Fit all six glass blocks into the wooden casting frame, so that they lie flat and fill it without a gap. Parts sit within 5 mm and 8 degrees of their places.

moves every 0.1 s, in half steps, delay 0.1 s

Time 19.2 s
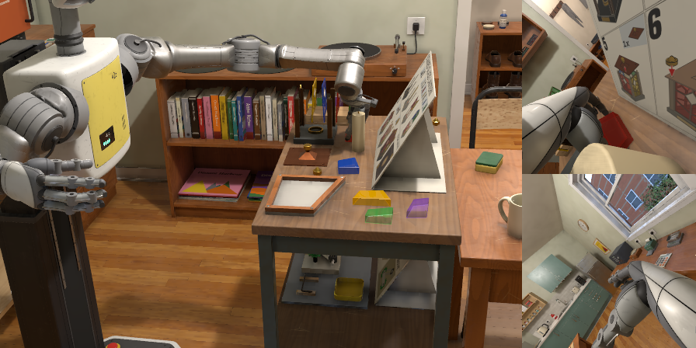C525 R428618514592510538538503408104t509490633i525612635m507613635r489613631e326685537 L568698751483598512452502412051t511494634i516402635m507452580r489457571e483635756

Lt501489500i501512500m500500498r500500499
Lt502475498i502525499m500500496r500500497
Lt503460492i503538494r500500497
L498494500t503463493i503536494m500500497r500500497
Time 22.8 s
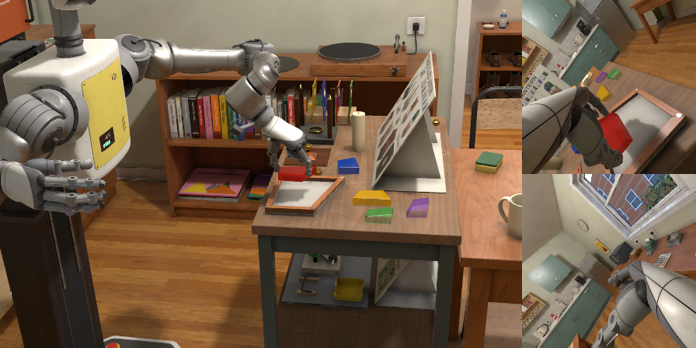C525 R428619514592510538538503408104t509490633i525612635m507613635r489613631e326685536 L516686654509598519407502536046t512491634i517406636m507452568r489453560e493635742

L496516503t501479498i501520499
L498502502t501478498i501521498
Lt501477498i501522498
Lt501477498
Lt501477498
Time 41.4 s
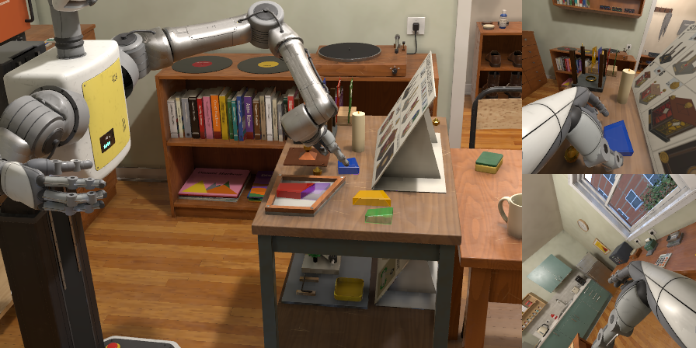C525 R428619514592510538538503408104t509490633i525612635m507613635r489613631e326685535 L551692692563577511519498402049t511494634i516404636m507453580r489457571e501605724

L509512502
L517524505t500499500i500501500
L517530505t500496500i500504500
L513526504t500492500i501509500m500500499r500500499
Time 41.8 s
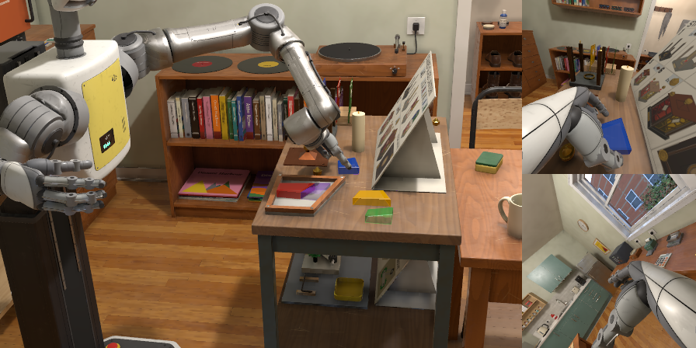C525 R428619514592510538538503408104t509490633i525612635m507613635r489613631e326685535 L554695692563577511519498402049t511494634i516405635m507453580r489457571e502607723

L505518503t500500499i500501500m499500500r500499500
L500512502t500499500i500501500r500500501
L496506501500500500500t501497500r500500501
Li500499500m501500500
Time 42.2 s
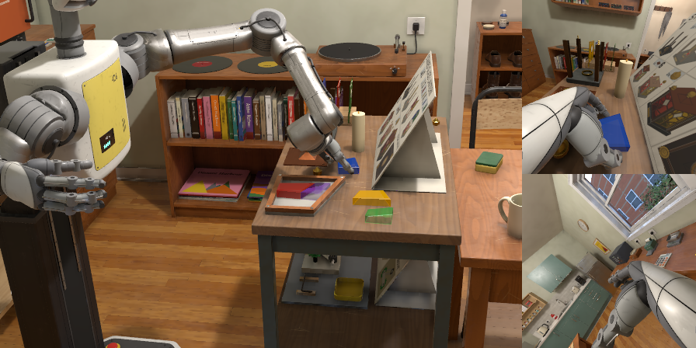C525 R428619514592510538538503408104t509490633i525612635m507613635r489613631e326685535 L555699693563577511519498402043t512490634i516409636m506453580r489456572e502610722

L498498502i500499500m501500500
Lt500497500
hold
Lt500502500
Lt500486499i501516499m500500498r500500498
Lt502470494i503532494m500500496r500500497
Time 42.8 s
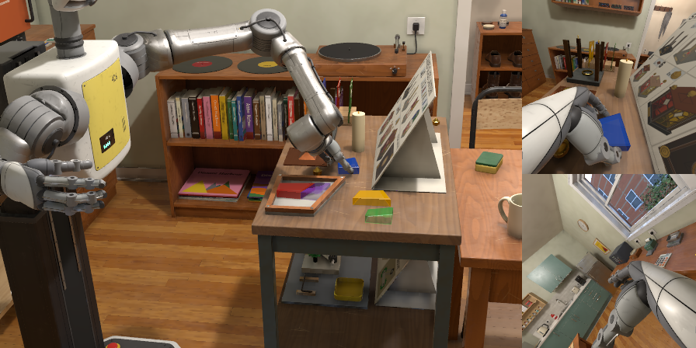C525 R428619514592510538538503408104t509490633i525612635m507613635r489613631e326685535 L555699693563577511519498402040t513486634i516408636m507453580r489457572e502611722

Lt504457488i505542488r500500497
Lt503461489i504539490m500500497r500500497
Lt503462490i503538490m500500497r500500497
Lt503466492i502534492m500500497r500500497
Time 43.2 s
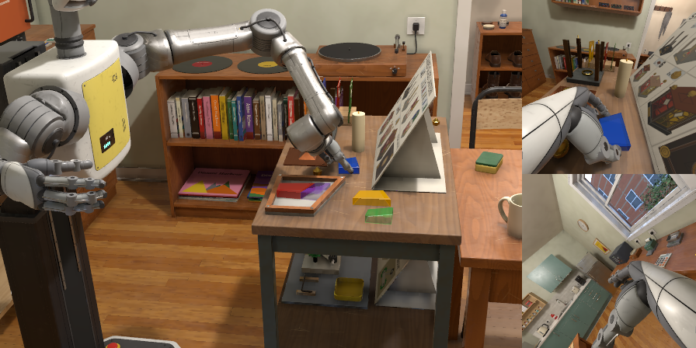C525 R428619514592510538538503408104t509490633i525612635m507613635r489613631e326685535 L555699693563577511519498402034t513483634i518413635m507453576r489456568e502611722

Lt502472494i503528495m500500497r500500497
Lt501479496i502521497m500500497r500499497
Lt500486498i500514499m500500497r500499497
L498490500t501477495i501524496m500500497r500499497
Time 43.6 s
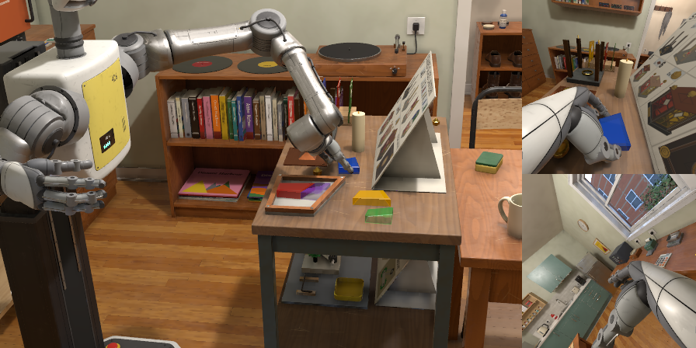C525 R428619514592510538538503408104t509490633i525612635m507613635r489613631e326685535 L555699693563577511519498402034t513483634i517413635m507453572r489456564e502611722

L498476500t503468492i503533492m500499497r500499498
L494458499500506500500t503463490i504539490r500499498
L485448495500516500500t504461489i505540489r500499499
L476448493500526500500t504460488i505541488m500499499r500499499
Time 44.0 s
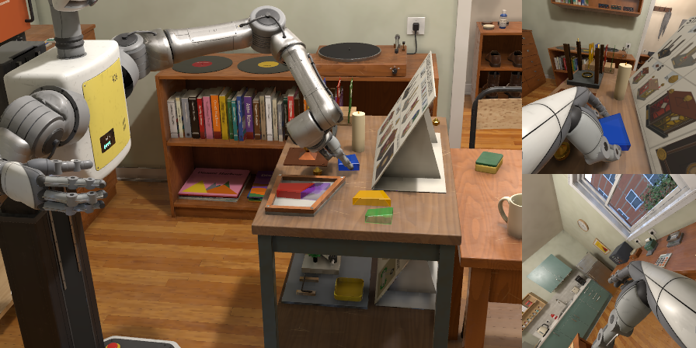C525 R428619514592510538538503408104t509490633i525612635m507613635r489613631e326685535 L555695692563577510518498402034t513483634i516413635m507452569r489455561e502608723

L469460490500534500500t503461488i505539489
L469472488500538500500t503463489i505537490e484462524
L469482486500538500500t503466491i506535492
L469488486500538500500t502469492i505532493
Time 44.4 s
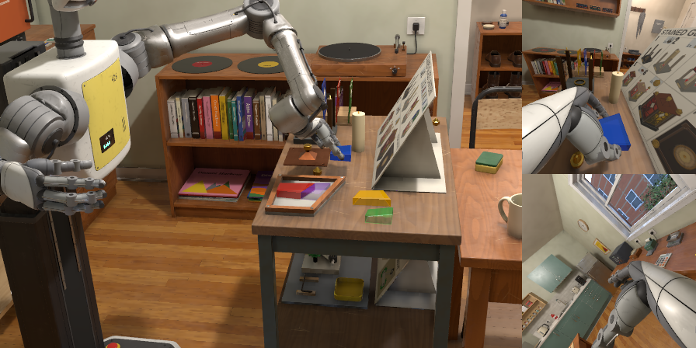C525 R428619514592510538538503408104t509490633i525612635m507613635r489613631e326685535 L550687690564577498499498400035t513483634i514413635m507451568r489454560e498599729

L469490486500538500500t502471493i503530493
L469492488500538500500t501472494i502529494
L469492488500538500500t501472494
L469494486500538500500t501473494i502528495
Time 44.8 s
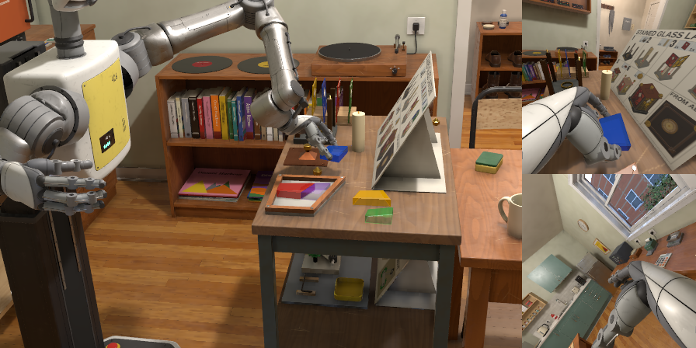C525 R428619514592510539538503408104t509490633i525612635m507613635r489613631e326685535 L543685685560577479469498405035t513483634i517413635m507451568r489454560e495594735

L469496486498538500500t501473494
L469496486498538500500t501472494
L469496488500538500500t502470493i504531493e478484531
L469496488500540500500t502468492i504533492e476484531
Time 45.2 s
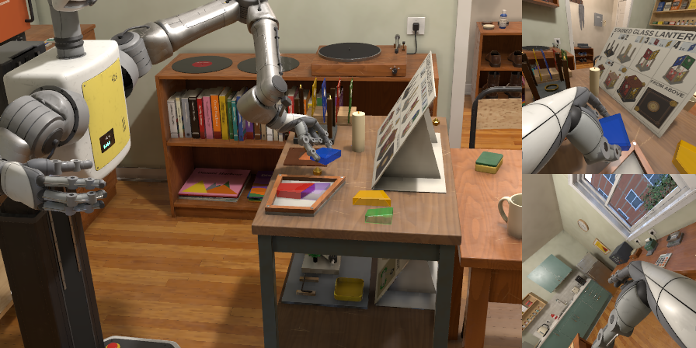C525 R428619514592510539538503408104t509490633i525612635m507613635r489613631e326685535 L537685681552577463444498417035t513483634i516413635m507451568r489454560e491592742

L471496485500540500500t502467492e476488531
L471496485500538500500t502467492i503533492e474490536
L471496485498538500500t502467492e474492532
L471496485498538500500t502467492e473490530
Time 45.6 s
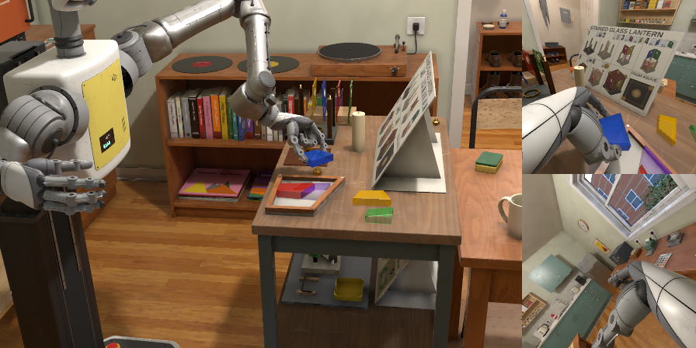C525 R428619514592510538538503408104t509490633i525612635m507613635r489613631e326685535 L531684677540577450423498436035t513483634i516413635m507451568r489454560e486589748

L471496485500540500500t502468492e471496536
L471496485500540500500t502468492i504532493e467506541
L471496485498538500500t502468492e467512541
L472498483498538500500t501469493e469516541
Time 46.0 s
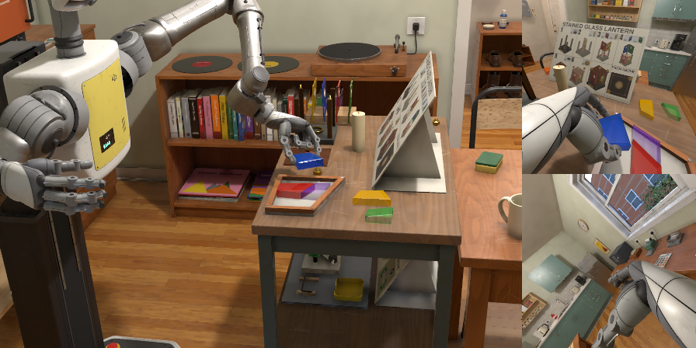C525 R428619514592510539538503408104t509490633i525612635m507613635r489613631e326685535 L524684673524577441409498460035t513483634i516413635m507451568r489454560e480588755

L472500483498538500500t502468492e473518536
L475506485498536500500t502467492i503533492e479518529
L477512488498532500500t502467492e485524519
L484518491500524500500t502467492i502533492e493526516
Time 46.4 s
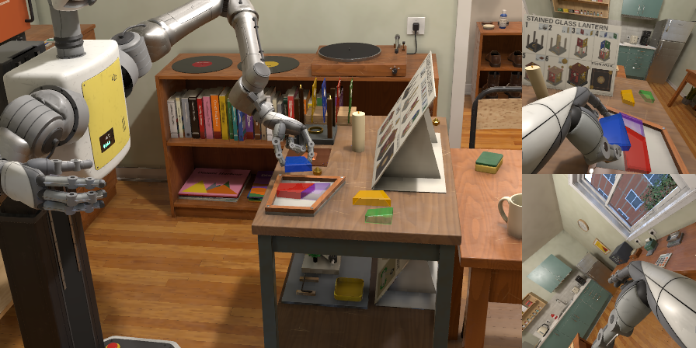C525 R428619514592510539538503408104t509490633i525612635m507613635r489613631e326685535 L518685669508577437401498485035t513483634i518413635m507451568r489454560e475591762

L493522495t502467492
L498518498t502467492
L498508500498500498500t502467492
Lt502468492i504532493
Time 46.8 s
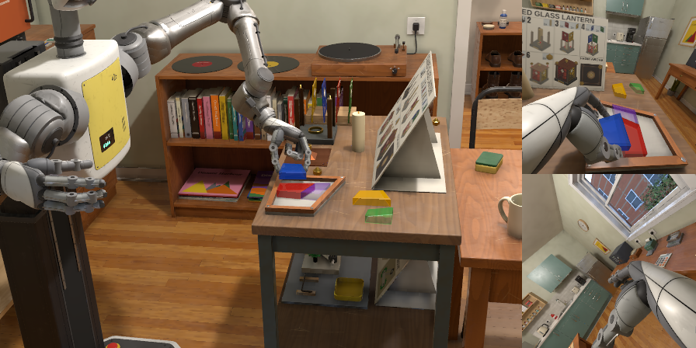C525 R428619514592510538538503408104t509490633i525612635m507613635r489613631e326685535 L516689668501577436400498496035t513483634i516413635m507451568r489454560e475596764

Lt502468492
L498498502t501469492
Lt502468493
Lt502467492i502533492
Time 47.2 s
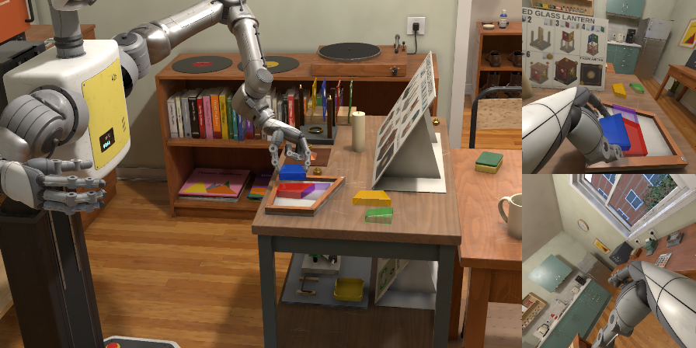C525 R428619514592510538538503408104t509490633i525612635m507613635r489613631e326685536 L516689668501577436400498496035t513483634i517413635m507451568r489454560e474597764

L498500502t502467492
L497504507498498500500t502468492
L498506509t502468492i504532493e492514512
L497508505t502469493i504531494e494518511
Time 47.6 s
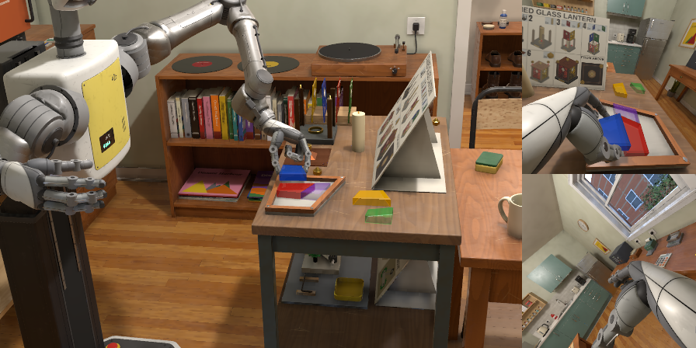C525 R428619514592510538538503408104t509490633i525612635m507613635r489613631e326685536 L516690668502576435400498495035t513483634i516413635m507451568r489454560e474597765

L498508502t501470493e497520507
L498508500t502469493e499518504
L498510500t502469493i503531493e500516502
L498510500t502469493e499514506
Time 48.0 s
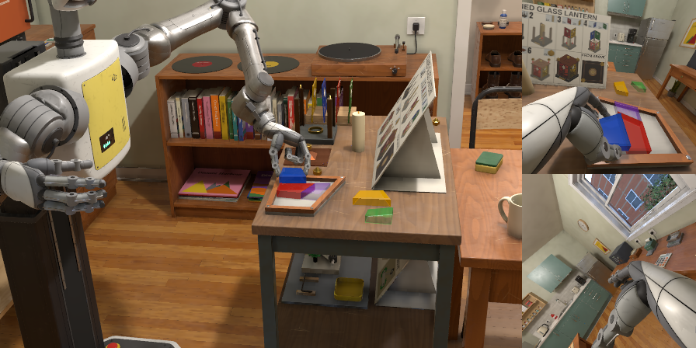C525 R428619514592510538538503408104t509490633i525612635m507613635r489613631e326685535 L516692669502576435400498495035t513483634i517413636m507451568r489454560e473601766

L498508500t502469493e499516504
L498508502t502468492i502532492e499514504
L498508500t501480497i501520497e497516507
Lt500497500i500503500e497516505
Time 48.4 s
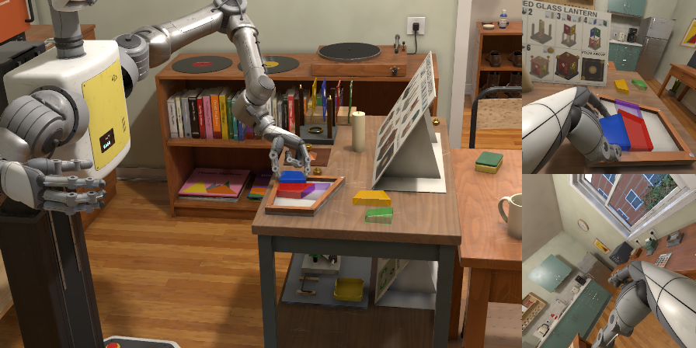C525 R428618514592510538538503408104t509490633i525612635m507613635r489613631e326685535 L516695669502576435400498495035t513483634i517413635m507451568r489454560e473604767

Lt500501500i501499500
hold
Lt500501500i501500500
Lt500502500
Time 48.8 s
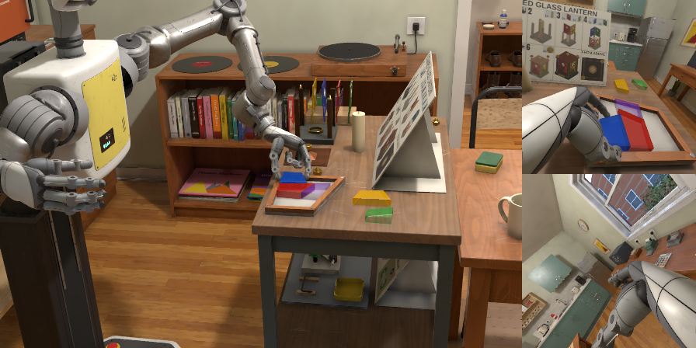C525 R428619514592510538538503408104t509490633i525612635m507613635r489613631e326685535 L516695669502576435400498495037t513484634i517410636m507451568r489454560e473606768

Lt499505500i500497500
Lt498510500i499493500m500501505r500502504
Lt499511500m500501506r500501506
Lt499510500i499498500m500500506r500501507
Lt499506499i499502500m500500506r500501506
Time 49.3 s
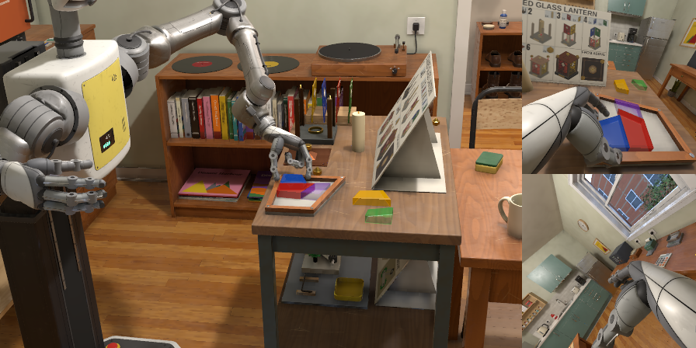C525 R428619514592510538538503408104t509490633i525612635m507613635r489613631e326685535 L516695669502576435400498495046t512491634i517404636m507452572r489455564e473606768

Lt500499500m500501506r500501505e497504505
Lt501496500m500501505r500501503
hold
hold
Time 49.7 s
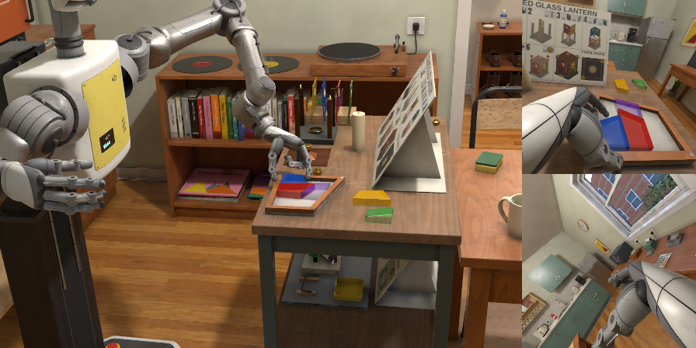C525 R428619514592510538538503408104t509490633i525612635m507613635r489613631e326685535 L516695669502576435400498495050t511495634i516406636m507453578r489456570e472607768

L498498500
Lt500499500
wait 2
L498486500e491502508
L500472500e486498511
L508464490500490500500
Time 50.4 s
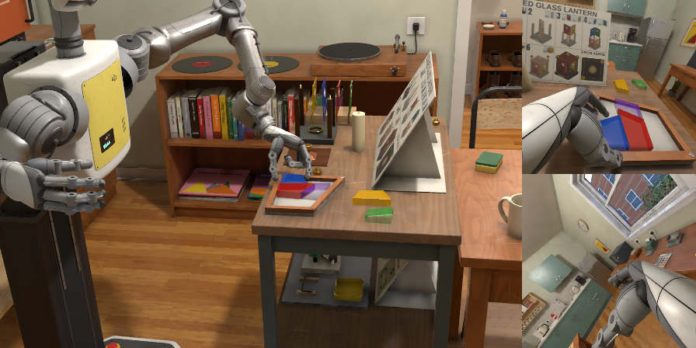C525 R428619514592510538538503408104t509490633i525612635m507613635r489613631e326685535 L516695669502576435400498495046t512492634i516406636m507453580r489456571e472607769

L520464476498478500500
L529474462498470500500t501496500i500503500
L534486455500464500500i500504500
L538494454500460500500t501496500i500504500
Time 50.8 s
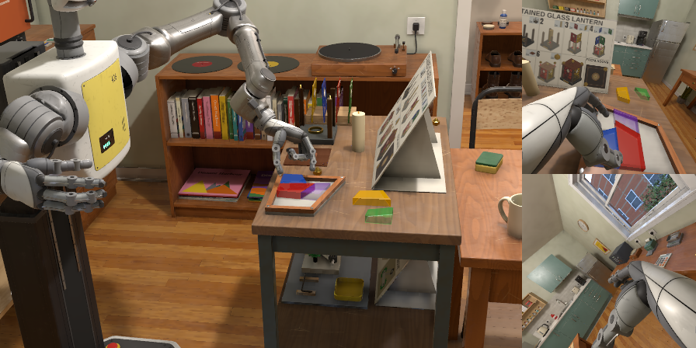C525 R428619514592510538538503408104t509490633i525612635m507613635r489613631e326685535 L520688664510576435402498482045t512491634i516407636m507453580r489457571e475607766

L537498452500460498500t500497500i500504500
L535500452500460498500t500493500i500507500m500500499
L535500452500460498500t500501500i500500499m500500501
L537498452500460498500i500501500e556534405
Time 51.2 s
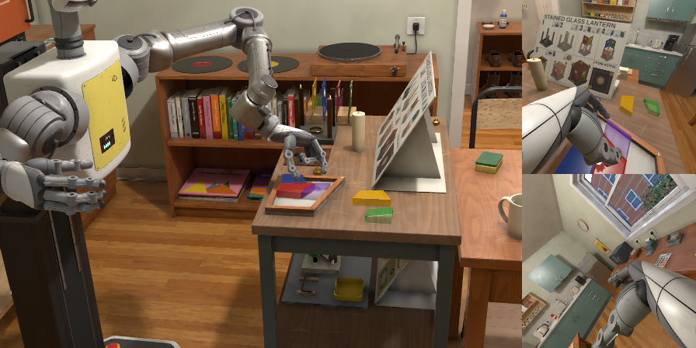C525 R428619514592510538538503408104t509490633i525612635m507613635r489613631e326685535 L528687656525575439409497459038t512487634i516412636m507453580r489457571e488615753

L539500451500458498500t500501500i500498500m500500501e555526399
L539500451502458498500t500499500e549526396
L539498451502460498500e539532398
L539500451500460500500e531534398
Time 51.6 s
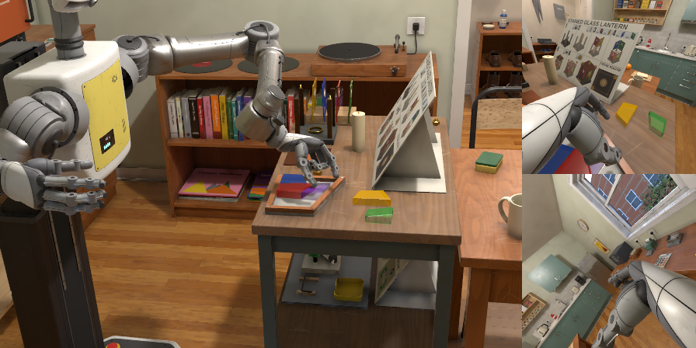C525 R428619514592510538538503408104t509490633i525612635m507613635r489613631e326685535 L538687646543575450426498432037t513486634i516413635m507453581r489457571e498621734

L539500451500460500500e527518393
L539500451500460498500e524496385
L537500452502460498500e519480382
L537498452502460498500e513472379
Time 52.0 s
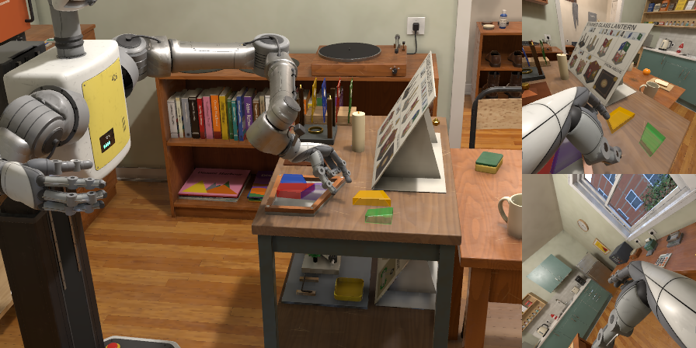C525 R428619514592510538538503408104t509490633i525612635m507613635r489613631e326685536 L547688636555575464448498415037t513486634i516413635m507453581r489457571e504625712

L537498452500460498500e504474379
L539498451500460498500e496476378
L540498453500460500500e488480380
L538502458500464500500e482500391
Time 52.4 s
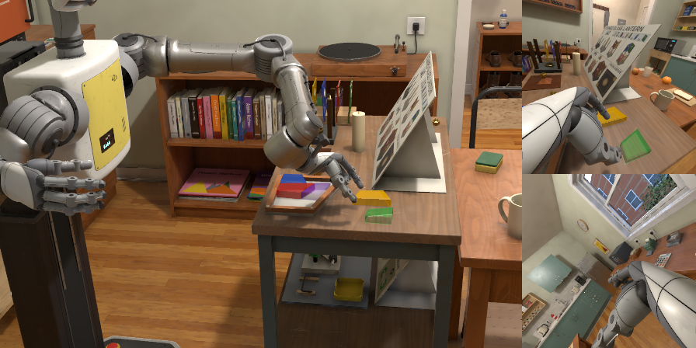C525 R428619514592510538538503408104t509490633i525612635m507613635r489613631e326685535 L555688626564574482475498403037t513486634i516413635m507453581r489457571e506619687

Re502500500 L533506463500468500500
L520516478500480500500
L508520490500492498500
L500520502500498498500
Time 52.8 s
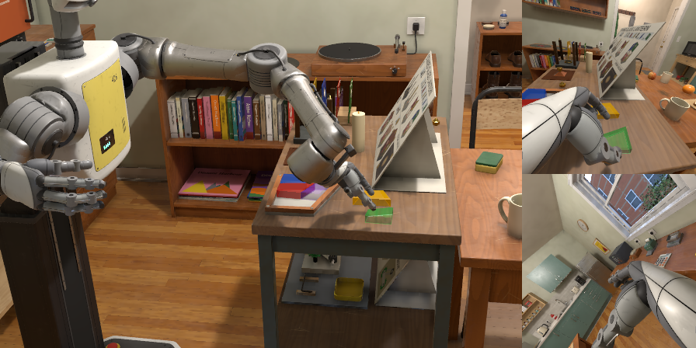C525 R428619514592510538538503408104t509490633i525612635m507613635r489613631e326685535 L563689619566575497497499400037t513486634i516413635m507453581r489457571e502621668

hold
hold
hold
L509510502
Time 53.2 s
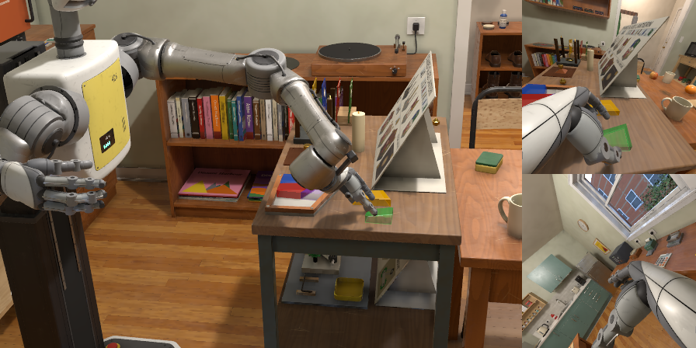C525 R428619514592510538538503408104t509490633i525612635m507613635r489613631e326685536 L563692619567574498498499400037t513486634i516413635m507453581r489457571e502623667

L519522502i500502500
L519528502t500497500i500505500
L513526502t501496500i500506500
L504520501t501493500i500505500
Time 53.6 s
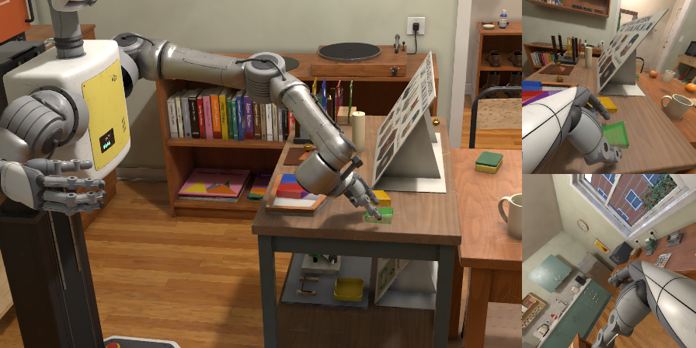C525 R428619514592510538538503408104t509490633i525612635m507613635r489613631e326685535 L566696619567575498498499400035t513485634i516415635m507453581r489457571e501626665

L500510502t501491500i500505500
L499502504i500505500
Lt500498500i500505500
L498498502t500495499i501508499m500500499
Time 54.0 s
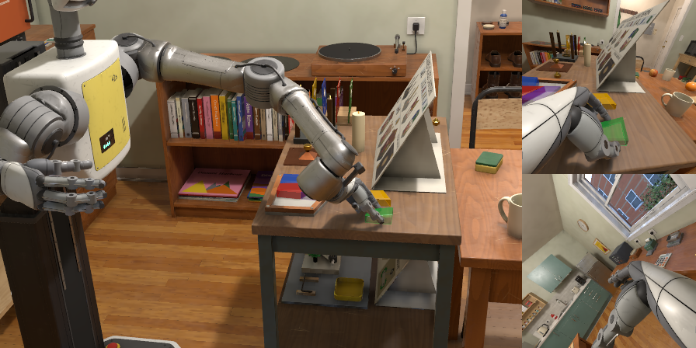C525 R428619514592510538538503408104t509490633i525612635m507613635r489613631e326685536 L567699619567574498498499400024t514477634i516421636m507453581r489457571e500628664

Lt502479495i503522494m500500497r500500498
Lt503466489i505534488m500500496r500500497
Lt503469490i504531489r500500497
L498496502t503470491i503529490m500500497r500500497
L498482502t503472492i503529491m500500497r500500497
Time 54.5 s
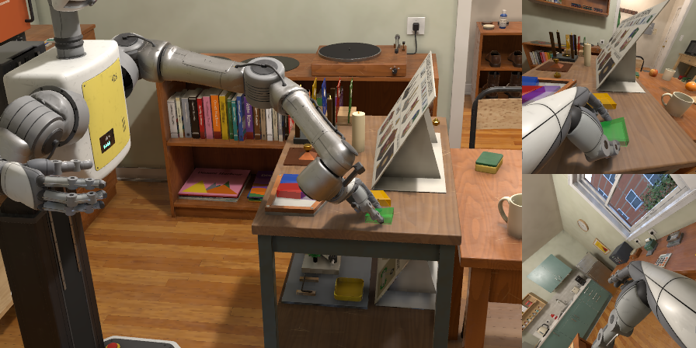C525 R428619514592510538538503408104t509490633i525612635m507613635r489613631e326685535 L567699619567574497498499400021t514476634i518423635m507453577r489456568e500628664

L495466503500502500500t502474493i504526492m500500497r500500497
L485446509500512500500t502477494i503523494m500500497r500499497
L471440516500522500500t502480495i502520495m500500497r500499497
L458448525500530500500t501482496i502518496m500500497r500499497e524450579
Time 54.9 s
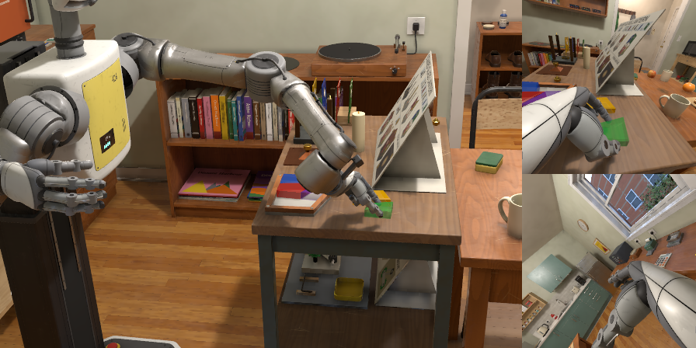C525 R428619514592510539538503408104t509490633i525612635m507613635r489613631e326685536 L566694619567574495494499400022t514476634i517424635m507453573r489456564e502623667

L449464529500536500500t501484496i502517496m500500497
L447478529500540500500t501485497i502516496m500499497r500499498
L446486527500540500500t501485497
L446494527500540502500t501484496r500499499
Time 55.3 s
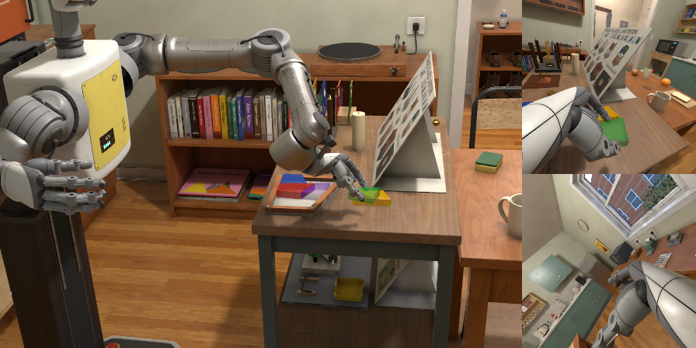C525 R428619514592510539538503408104t509490633i525612635m507613635r489613631e326685536 L556685623564574479470499405022t514476634i516423635m507453569r489455561e506613684

L446496527500540502500t501482496i502517496m500499499r500499499
L446496527500540502500t501481496i502518496
L446496527500540500500t502479495i503519495
L446496527500540500500t501480495
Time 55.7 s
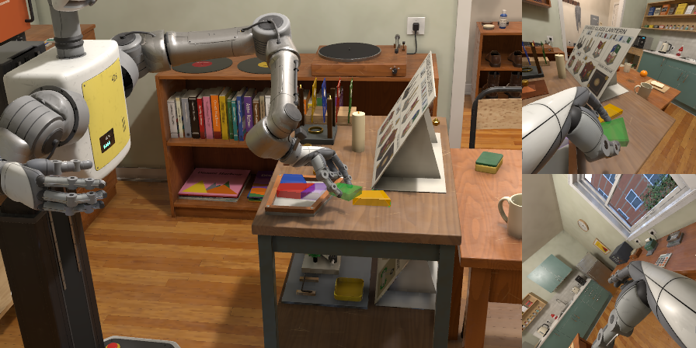C525 R428619514592510539538503408104t509490633i525612635m507613635r489613631e326685536 L545685627555574462444499417023t514476634i516423635m507451568r489454560e506607698

L448496527500540502500t501481495
L448496527500540502500t501481495
L448496527500540500500t501480495i502520495
L448496527500542500500t501479495
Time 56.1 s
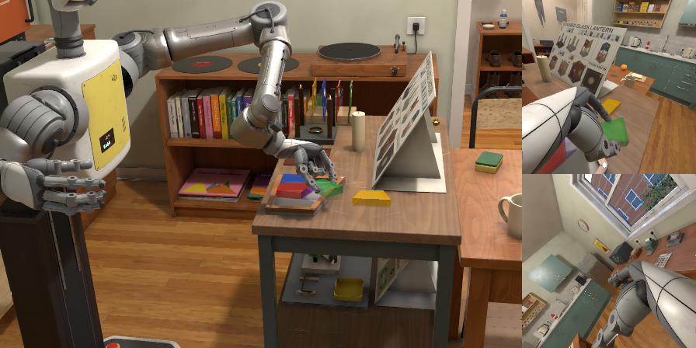C525 R428619514592510539538503408104t509490633i525612635m507613635r489613631e326685536 L534684631542575448423499436023t514476634i517423635m507451567r489454560e504602712

L448496527500542500500t501479495
L448496527500540500500t502479495
L450496524498540500500t502480495
L450498524498540502500t501480495
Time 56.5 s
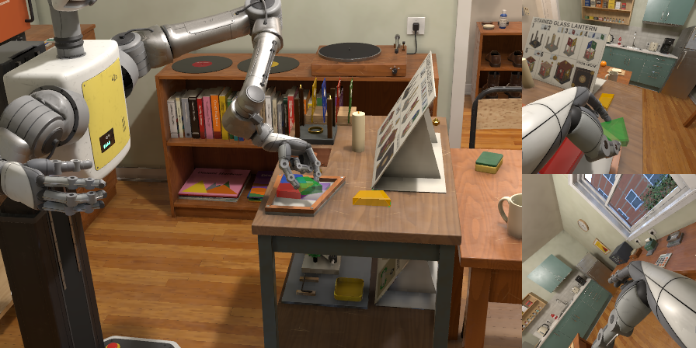C525 R428619514592510539538503408104t509490633i525612635m507613635r489613631e326685536 L523684636525575438408499461023t514476634i516423635m507451567r489454560e500599725

L450502526500540502500t501481495i502519495
L454510524500536500500t501481495
L463516520498532500500t501481495i503519495e474518556
L478522513498520500500t501481495e483536546
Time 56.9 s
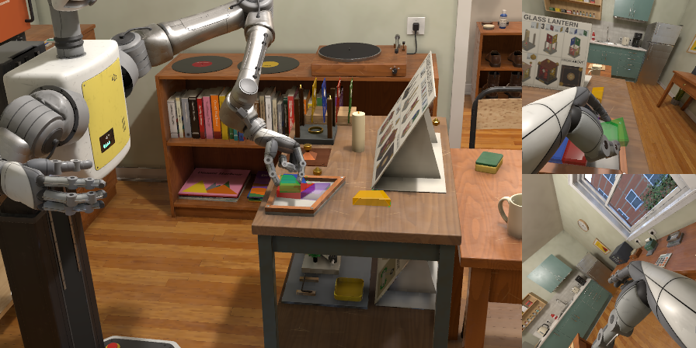C525 R428619514592510539538503408104t509490633i525612635m507613635r489613631e326685535 L512685640507575434401499488023t514476634i515423635m507451567r489454560e494597738

L491524508500508500500t501481495e493540526
L498516502t501480495i502520495e498530513
L498506502t501478495i502521494e499512504
Lt501478495
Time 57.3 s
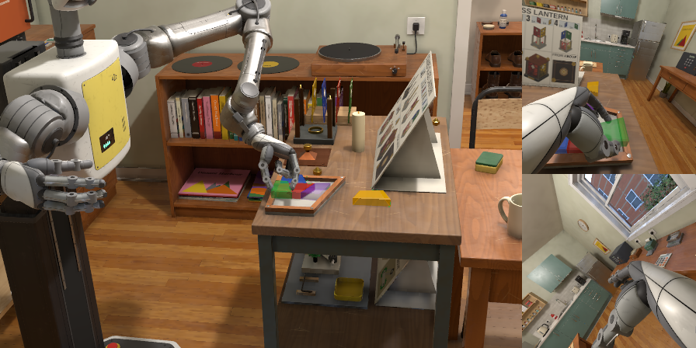C525 R428619514592510538538503408104t509490633i525612635m507613635r489613631e326685535 L509690641501575434400499497023t514476634i516423635m507451567r489454560e492603744

Lt501479495
Lt501480495i504520495
Lt501481495
Lt501481496i503519496
